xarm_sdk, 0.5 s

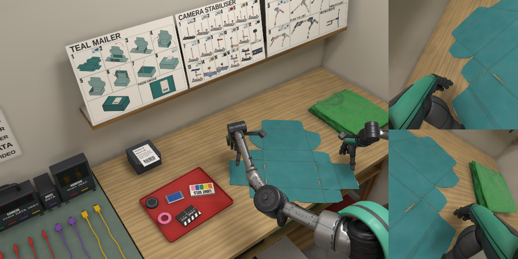R 451 -180 902, -19 10 -98, 89 -40 -22, 96, tips 15 -12 123, 21 106 124, 4 106 125, -13 107 122, -28 104 102. L 680 227 903, -17 11 -98, -82 53 20, 96, tips 15 12 123, 21 -106 124, 4 -106 125, -13 -107 122, -28 -104 102. Base. Camera -229 847 2019, 68 -31 -66, -43 -90 -2
right.set_servo_cartesian([450.9, -179.9, 901.9, -167.5, -0.4, 65.5])
right.set_gripper_position(850)
right.move_thumb(14.9, -12.0, 123.1)
right.move_index(21.1, 105.7, 124.2)
right.move_middle(4.0, 106.3, 125.3)
right.move_ring(-12.5, 106.7, 121.6)
right.move_little(-28.1, 104.4, 102.2)
left.set_servo_cartesian([679.8, 226.8, 902.7, 168.2, 0.2, -123.0])
left.set_gripper_position(850)
left.move_thumb(15.1, 12.0, 123.1)
left.move_index(21.1, -105.7, 124.2)
left.move_middle(4.0, -106.2, 125.3)
left.move_ring(-12.5, -106.9, 121.5)
left.move_little(-28.1, -104.4, 102.2)
base.move(0.0, 0.0, 0.0)

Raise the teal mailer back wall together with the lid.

right.set_servo_cartesian([441.9, -173.9, 867.2, -167.5, -0.4, 65.5])
left.set_servo_cartesian([669.4, 229.8, 868.7, 168.3, 0.2, -123.0])
